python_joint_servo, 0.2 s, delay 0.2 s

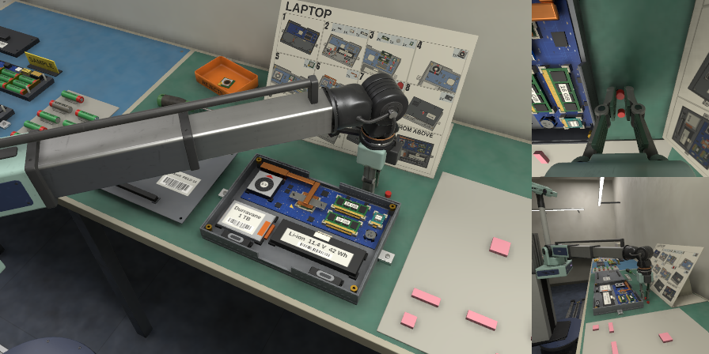R joints 49 90 220 220 0 -90 42, 644 -677 14, 0 0 -100, 100 -1 0, 12. Torso joints 576. Base. Camera -59 -847 820, 58 35 -74, 46 -88 -6
arm.servo_j([0.850, 1.570, 0.220, 0.220, 0.000, -1.571, 0.735])
arm.gripper.move(0.012)
torso.move(0.576)
base.move(0.000, 0.000, 0.000)

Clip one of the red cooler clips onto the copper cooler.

arm.servo_j([0.843, 1.626, 0.186, 0.186, 0.000, -1.627, 0.742])
arm.gripper.move(0.000)
